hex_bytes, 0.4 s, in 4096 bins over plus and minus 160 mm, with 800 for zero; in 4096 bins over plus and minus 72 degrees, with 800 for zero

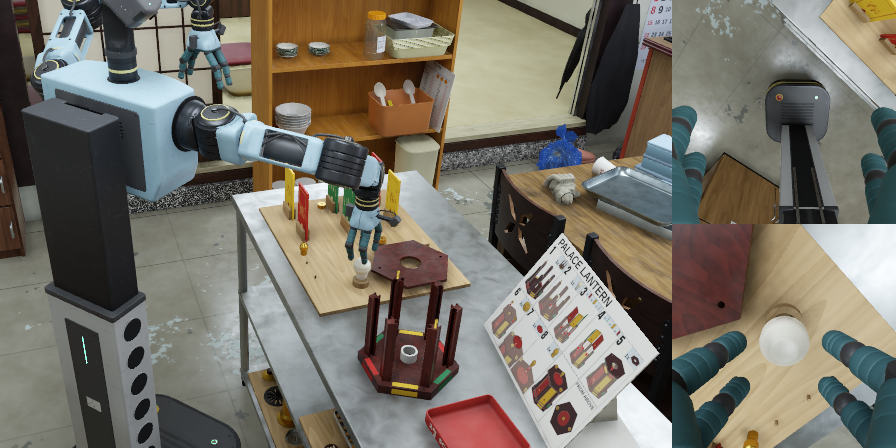R 116 1010 1552, 0 100 0, -43 0 -90, 49, tips 19 -32 131, 19 33 131, -19 33 131, -19 -33 131. L -323 684 1878, 0 100 0, 87 0 -49, 112, tips 19 66 131, 19 -66 131, -19 -66 131, -19 66 131. Base. Camera 1126, 2 52 86, 100 -5 0

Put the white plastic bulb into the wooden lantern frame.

7F8806963800800800A618008188018007F18018007E4801800814801800800800800800800000800800800800800800800800800800800800800800800
